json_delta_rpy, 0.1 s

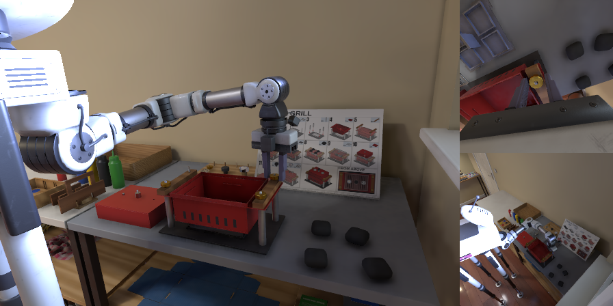R 659 -238 146, 0 1 -100, 7 -100 -1, 33. Base. Camera 34 -621 423, 73 63 -28, 64 -77 -6

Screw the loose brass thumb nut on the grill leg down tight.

{"arm": {"rotation": {"roll": 0.0, "pitch": -0.1, "yaw": 11.0}}}
